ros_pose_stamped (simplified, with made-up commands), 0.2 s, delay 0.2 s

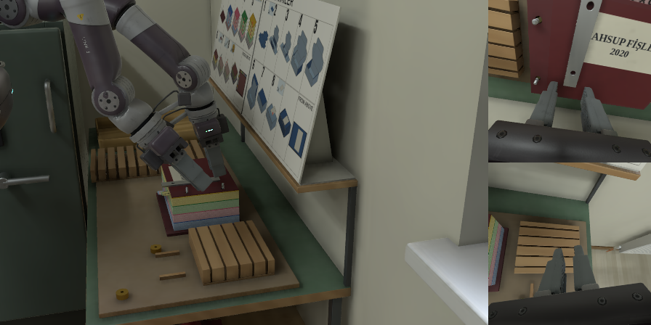R 517 -297 956, 64 -17 -75, 14 -93 34, 16. L 585 -84 895, 21 1 -98, -1 100 1, 36. Base. Camera 374 -1288 1391, 21 91 -37, 97 -23 -2
right_pose: {position: {x: 0.5173, y: -0.2966, z: 0.9559}, orientation: {x: 0.926, y: 0.126, z: 0.328, w: 0.136}}
right_gripper: {position: 0.0162}
left_pose: {position: {x: 0.5852, y: -0.0841, z: 0.8949}, orientation: {x: -0.007, y: 0.994, z: 0.004, w: 0.106}}
left_gripper: {position: 0.0362}
base: {forward: 0.0000, left: 0.0000, turn_left: 0.000}

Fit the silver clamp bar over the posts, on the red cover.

right_pose: {position: {x: 0.5170, y: -0.2968, z: 0.9561}, orientation: {x: 0.926, y: 0.126, z: 0.328, w: 0.137}}
left_pose: {position: {x: 0.5346, y: -0.0832, z: 0.9056}, orientation: {x: 0.000, y: 0.995, z: 0.002, w: 0.105}}
base: {forward: -0.0002, left: 0.0000, turn_left: 0.000}
